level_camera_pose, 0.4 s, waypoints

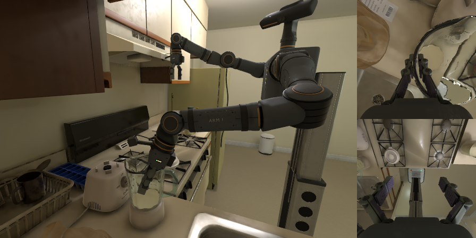R -14 -11 1036, 0 100 0, 37 0 93, 106. L -106 320 442, -42 91 -1, -10 -4 99, 8. Camera 479, 0 23 97, 100 -1 0
R496497509500600500537500593106 L473580360458591499490496599008

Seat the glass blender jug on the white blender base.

R495497509500600500537500593106 L470566361458591498489497599000
